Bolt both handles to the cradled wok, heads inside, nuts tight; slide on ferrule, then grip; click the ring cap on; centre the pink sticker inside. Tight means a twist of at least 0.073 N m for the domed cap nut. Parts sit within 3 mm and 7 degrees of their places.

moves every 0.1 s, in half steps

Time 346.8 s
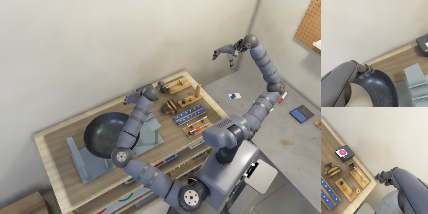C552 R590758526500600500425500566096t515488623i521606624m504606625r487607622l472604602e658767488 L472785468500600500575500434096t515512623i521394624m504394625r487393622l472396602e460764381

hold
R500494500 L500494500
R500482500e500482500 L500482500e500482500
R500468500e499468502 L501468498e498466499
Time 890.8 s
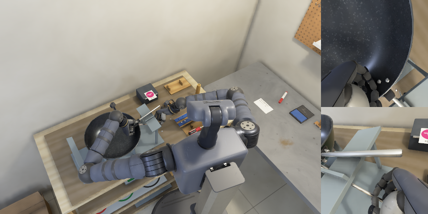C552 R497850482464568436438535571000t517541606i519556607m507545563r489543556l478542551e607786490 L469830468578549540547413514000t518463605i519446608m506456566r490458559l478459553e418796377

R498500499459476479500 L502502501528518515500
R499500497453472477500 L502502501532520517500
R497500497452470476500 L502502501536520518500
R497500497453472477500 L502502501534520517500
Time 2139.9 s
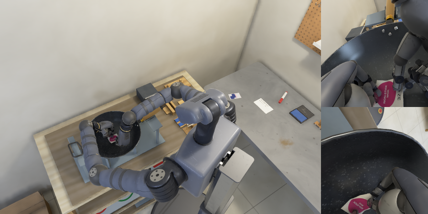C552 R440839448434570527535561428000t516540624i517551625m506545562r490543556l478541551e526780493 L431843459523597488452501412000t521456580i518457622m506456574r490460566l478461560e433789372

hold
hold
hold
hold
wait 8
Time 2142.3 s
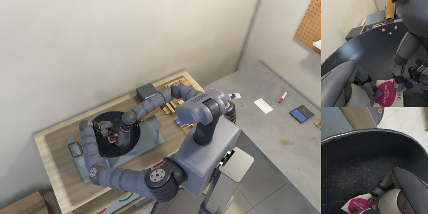C552 R440839448434570527535561428000t516540624i517551625m506545562r490543556l478541551e526780493 L431843459523597488452501412000t521456580i518457622m506456574r490460566l478461560e433789372

hold
hold
hold
hold
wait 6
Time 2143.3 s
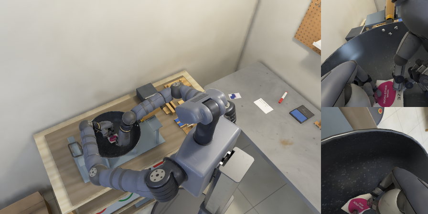C552 R440839448434570527535561428000t516540624i517551625m506545562r490543556l478541551e526780493 L431843459523597488452501412000t521456580i518457622m506456574r490460566l478461560e433789372

hold
hold
hold
hold
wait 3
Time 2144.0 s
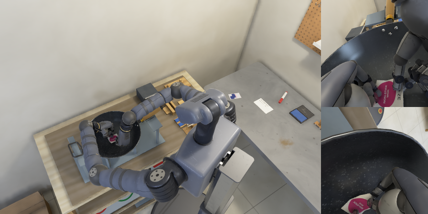C552 R440839448434570527535561428000t516540624i517551625m506545562r490543556l478541551e526780493 L431843459523597488452501412000t521456580i518457622m506456574r490460566l478461560e433789372

hold
Li500501500
hold
hold
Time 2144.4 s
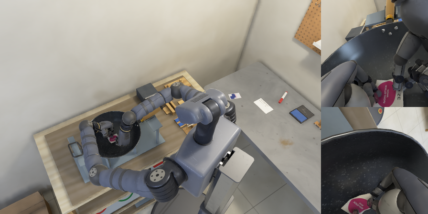C552 R440839448434570527535561428000t516540624i517551625m506545562r490543556l478541551e526780493 L431843459523597488452501412000t521456580i518458623m506456574r490460566l478461560e433789372

Li500499500
Li499497500
Li499496501
Li499495501
Li499494501
Li499494502
Li499493502
hold
Li498492502
hold
Li498491503
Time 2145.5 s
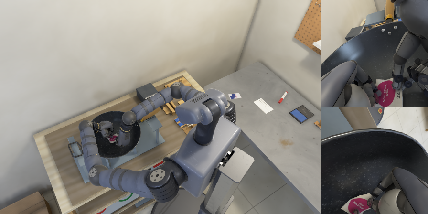C552 R440839448434570527535561428000t516540624i517551625m506545562r490543556l478541551e526780493 L431843458523597488452500412000t521457581i518457623m506456574r490460566l478461560e433789372

hold
Li498491503
hold
Rt502509497i501493498 Li498490503
Rt501503499i500498499
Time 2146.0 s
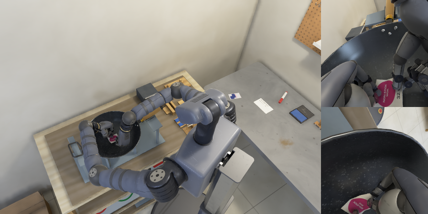C552 R440839448434570527535561428000t516540624i517551625m506545562r490543556l478541551e526780493 L431843458523597488452500412000t521456580i518456623m506456574r490460566l478461560e433789372

Rt500499500i500501500 Li498488503
Rt500498500i500502500
Rt500497500i500503500 Li498489503
Rt500496500i499504500
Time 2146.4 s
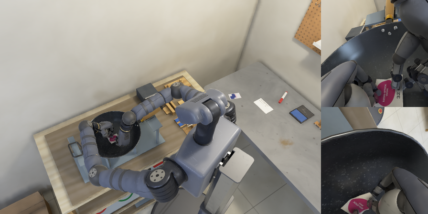C552 R440839448434570527535561429000t516538624i517553625m506545562r490543556l478541551e526780493 L431843458523597488452500412000t521456580i518455623m506456574r490460566l478461560e433789371

Rt500494500i499509500m500499505r500498504l500499502
Rt500496500i498510500l501498505 Li498488503
Ri498510499m500499508r500498507l500499504
Rr500500504
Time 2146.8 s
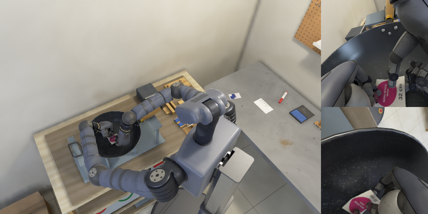C552 R440840448434570527535561429003t515533624i516560625m506543568r490541560l478540555e526780493 L431843458523597488452500412000t521456580i518455623m506456574r490460566l478461560e433789371

Ri498506500m500501504r500500504l500500502
Rm500500502r500500502 Li497487503
Ri499503501m500500502r500500502 Li497487503
Ri499501501m500500502r500500502l500500502 Li497487503
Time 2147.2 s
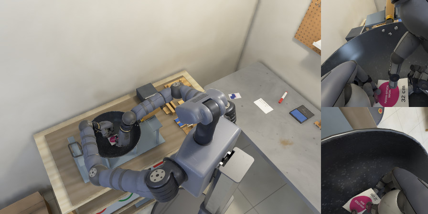C552 R440839448434570527535561428006t516533624i515565625m506544573r490541564l478540557e526780493 L431843458523597488452501412000t521456580i517452624m506456574r490460566l478461560e433789372

Ri499499501 Li497487503
Rm500500501r500499501
Ri500497500l501500501 Li498488503
Li498489502
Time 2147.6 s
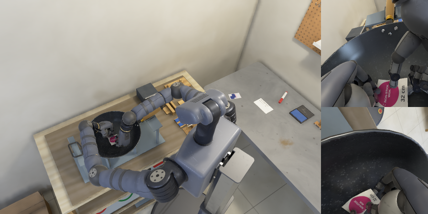C552 R441839447434570527535561429006t515533624i515564626m506544574r490540566l478540559e526780493 L431843458523597488452501412000t521456580i517450625m506456574r490460566l478461560e433788371

Ri500497500 Li498490502
R500502500
R501502498i500498500
R502500496 Li498492503
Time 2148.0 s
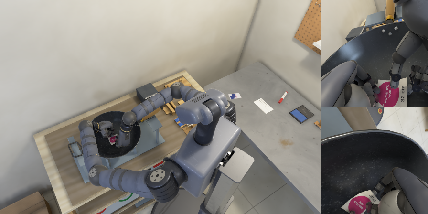C552 R441839447434570527535561428004t515533624i515561626m506544574r490540566l479540559e526780493 L431843458523597488452501412000t521456580i517450625m506456574r490460566l478461560e433788371

R502500496i500499499
R502498496
R504498495 Li498492502
R503498497
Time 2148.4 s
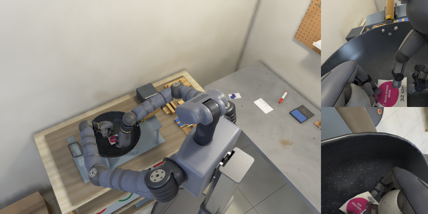C552 R441839446434570527535561428004t515533624i516560625m506544574r490540566l479540559e526780493 L431843458523597488452501412000t521456580i517451625m506456574r490460566l478461560e433788371

R502498496
R502496496
R502494496 Li499493501
R501494498
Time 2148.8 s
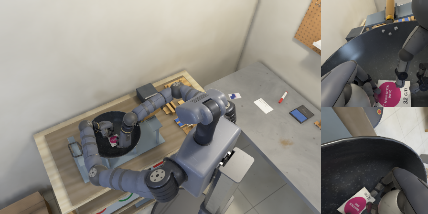C552 R442838445434570527535561429004t515533624i516560625m506544574r490540566l479540559e526779493 L431843458523597488452501412000t521456580i517451625m506456574r490460566l478461560e433788372

R501494498 Li498491502
R502492496 Li499495502
R499494497 Li499496502
Li499498501
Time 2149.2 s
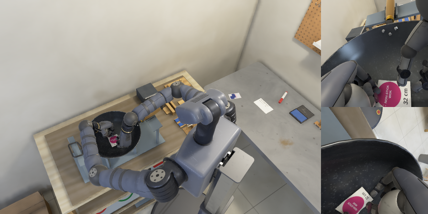C552 R443836444434570527535561428004t515533624i516560625m506544574r490540566l479540559e526779493 L431843458523597488452501412000t521456580i517451625m506456574r490460566l478461560e433788372

Li500499500
Li500499500
Li499500500
Li500501500
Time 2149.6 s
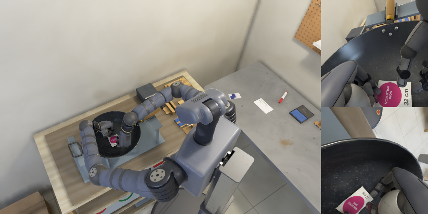C552 R443836444434570527535561428004t515533624i516560625m506544574r490540566l479540559e526779493 L431843459523597488452501412000t521456580i517452624m506456574r490460566l478461560e433789372

Li500502500
Li499500500
R498502499 Li500502499
Li500502499
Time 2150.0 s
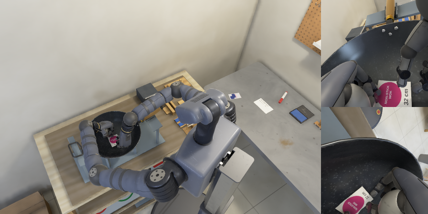C552 R443836444434570527535561428004t515533624i516560625m506544574r490540566l479540559e526779493 L431843459523597488452501412000t521456580i518454624m506456574r490460566l478461560e433789372

Li500501499
Li500501499
Li500498500
hold
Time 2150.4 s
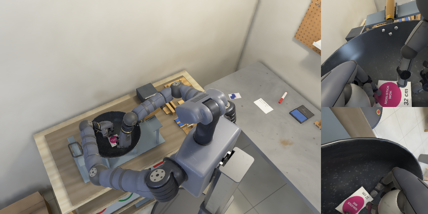C552 R443836444434570527535561428004t515533624i516560625m506544574r490540566l479540559e526779493 L431843459523597488452501412000t521456580i518455623m506456574r490460566l478461560e433789372

hold
L498508495i499497501
L498506495
L497502497i500499500
L497500497i500499500
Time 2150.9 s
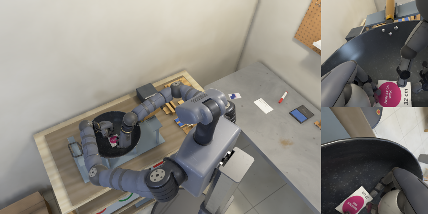C552 R442836444434570527535561428004t515533624i516560625m506544574r490540566l479540559e526779493 L431843458523597488452500412000t521456580i518454624m506456574r490460566l478461560e433789372

L499496497
L501490498
L501486498
L503484497
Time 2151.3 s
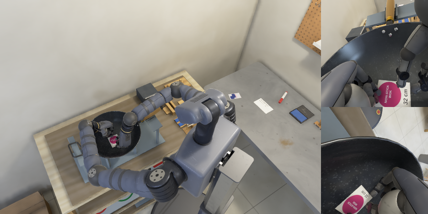C552 R442836444434570527535561428004t515533624i516560625m506544574r490540566l479540559e526779493 L431842458523597488452500412000t521456580i518455624m506456574r490460566l478461560e432788371

L506484492
L506486487
L506488487
R500500500 L506492492
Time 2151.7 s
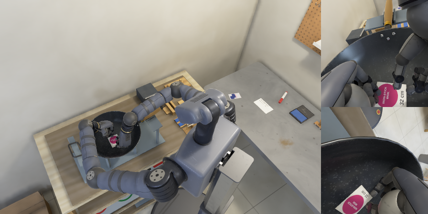C552 R442836444434570527535561428004t515533624i516560625m506544574r490540566l479540559e526779493 L432838456523597488452500412000t521456580i518455624m506456574r490460566l478461560e431787368

L504496495
hold
L500500500
hold
R500498500
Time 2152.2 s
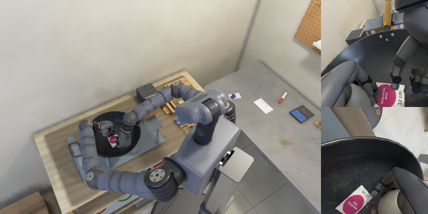C552 R442836444434570527535561428004t515533624i516560625m506544574r490540566l479540559e526779493 L432838455523597488452500412000t521456580i518455624m506456574r490460566l478461560e431787367

R503488499
R503476499
R507464499
R512450497
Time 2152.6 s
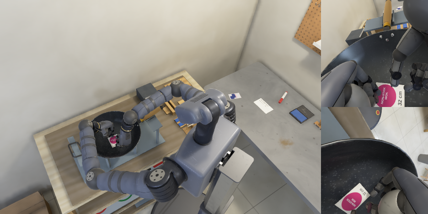C552 R443832444434570527535561428004t515533624i516560625m506544574r490540566l479540559e526776494 L432838455523597488452500412000t521456580i518455624m506456574r490460566l478461560e431787367

R522434495e505462518
R529420493
R533414495
R534414493
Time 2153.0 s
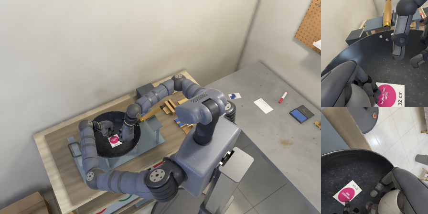C552 R449815443434570527535561428004t515533624i516560625m506544574r490540566l479540559e527768498 L432838455523597488452500412000t521456580i518455624m506456574r490460566l478461560e431788367

R536414494
R534418493
R527434494
R520454496
